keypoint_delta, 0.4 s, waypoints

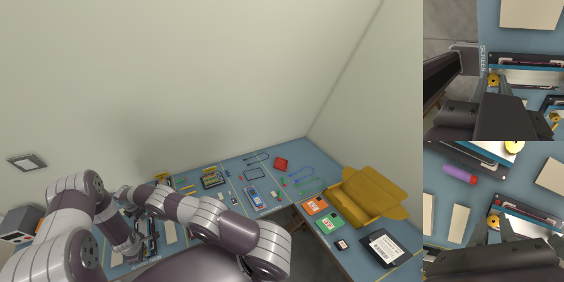R -366 836 312, 1 100 0, 79 -1 -61, 27. L -305 837 149, 0 100 0, -22 0 98, 27. Base. Camera 889, 0 69 72, 100 0 0

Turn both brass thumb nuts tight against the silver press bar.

R500499500540500511461501488 L499500501539500485464500517 B500500500
